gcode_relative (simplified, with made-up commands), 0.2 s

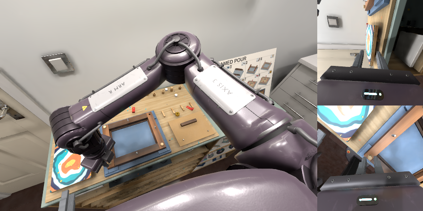R 339 108 88, 0 0 -100, 77 -64 0, 20. L 277 265 51, 99 1 -16, -16 0 -99, 36. Base. Camera 124 -24 632, 59 -22 -78, -35 -94 0

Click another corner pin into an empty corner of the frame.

T1 G91 G1 X0.0 Y0.5 Z-0.1 A0.0 B0.0 C0.0 S0.5
T2 G91 G1 X0.0 Y0.4 Z-0.1
